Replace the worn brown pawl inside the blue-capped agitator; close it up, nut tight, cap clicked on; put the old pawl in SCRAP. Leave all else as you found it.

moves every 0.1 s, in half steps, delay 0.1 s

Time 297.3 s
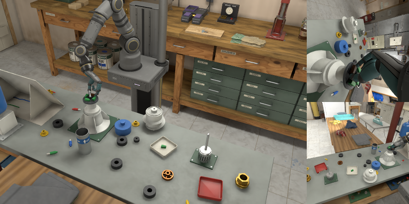C537 R430704545478586455589500455011t513522604i513555605m505537562e452616627

Rt501511497i501490497m500500497
Rm500500497
Ri502489497
Rm500500497
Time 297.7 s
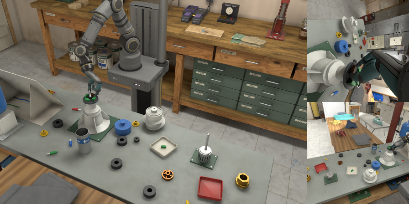C537 R430704545478586455589500455010t513523604i513554605m505537557e452616627

hold
hold
R500482500m500500498
R501462497
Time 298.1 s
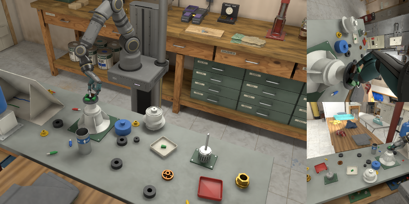C537 R430704545478586455589500455010t513523604i513554605m505537555e452616628

R517434489500496500500
R538418476502494499500m500501498
R568424455502488499500
R591442438500484500500
